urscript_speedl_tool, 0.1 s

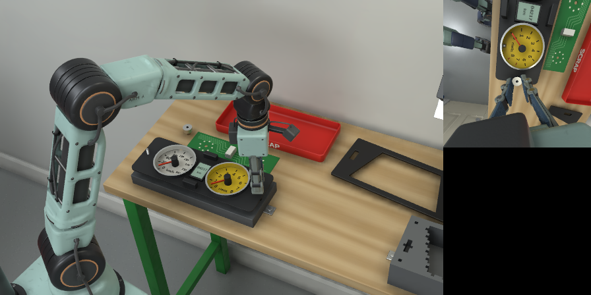R -21 1101 997, 0 100 -1, 8 1 100, 22. Base. Camera 1163, -6 70 71, 100 9 0

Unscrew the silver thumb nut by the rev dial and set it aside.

speedl(in_tool([-0.002, 0.003, -0.001, -0.02, -0.05, -0.32]), a=5)
rq_move(188)
set_base([0.000, 0.000, 0.00])
